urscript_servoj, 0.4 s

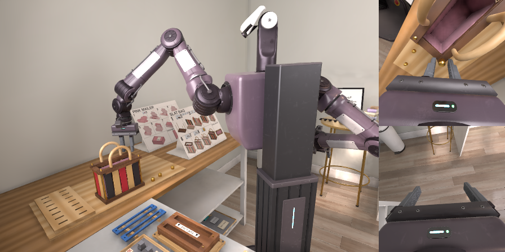R joints -49 31 12 126 25 -60 51, 322 -478 -6, 40 -55 -73, -81 -59 0, 110. L joints 142 14 111 115 37 32 122, 260 563 171, 0 0 -100, 23 97 0, 30. Torso joints 663. Base. Camera -743 419 542, 95 -14 -27, -16 -98 -6
servoj([-0.8550, 0.5439, 0.2081, 2.2031, 0.4316, -1.0525, 0.8862]) # right
rq_move(0) # right
servoj([2.4865, 0.2432, 1.9314, 2.0009, 0.6395, 0.5588, 2.1247]) # left
rq_move(186) # left
set_torso([0.663])
set_base([0.000, 0.000, 0.0000])

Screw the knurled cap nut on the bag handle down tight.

servoj([2.4920, 0.2402, 1.9389, 2.0013, 0.6302, 0.5633, 2.1619]) # left
rq_move(255) # left
